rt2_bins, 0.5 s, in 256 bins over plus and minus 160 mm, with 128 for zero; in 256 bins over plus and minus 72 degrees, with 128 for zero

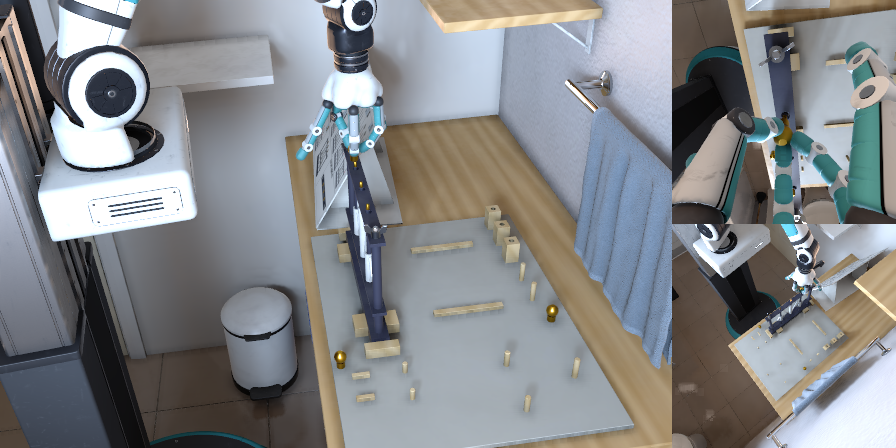R 454 154 1025, -1 1 -100, 41 -91 -1, 14, tips 0 -14 145, 89 -29 145, 9 12 145, -10 13 146, -96 -31 143. Camera 199 -989 1635, 15 82 -55, 97 -22 -6

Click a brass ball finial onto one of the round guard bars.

0 129 128 120 128 128 128 255 128 128 128 128 128 128 128 128 128 129 128 127 128 128 128
